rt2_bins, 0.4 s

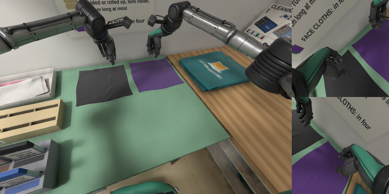R 712 -159 906, -7 3 -100, 93 37 -6, 30, tips 15 25 124, 21 69 126, 4 69 125, -13 69 122, -27 71 109. L 677 42 907, -6 -4 -100, -100 2 6, 29, tips 15 -25 124, 21 -69 125, 4 -69 125, -13 -69 122, -27 -72 109. Base. Head -10 38. Camera 174 -17 1217, 63 -14 -76, -17 -98 3

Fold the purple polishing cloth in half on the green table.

0 128 128 128 128 128 128 176 128 128 128 128 128 128 128 128 128 128 128 128 128 128 128 128 128 128 128 128 128 178 128 128 128 128 128 128 128 128 128 128 128 128 128 128 128 128 77 120 128 128
